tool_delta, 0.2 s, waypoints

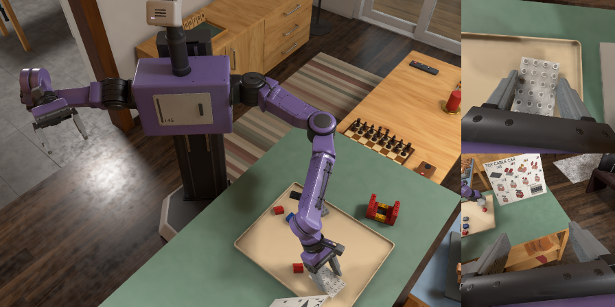R -509 835 815, 48 48 -73, -81 -7 -58, 94. L 243 1204 555, 36 83 -43, -76 0 -64, 63. Camera 2033, -4 74 67, 100 5 0

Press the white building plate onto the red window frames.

R500499500500500500500 L505439475506500492486
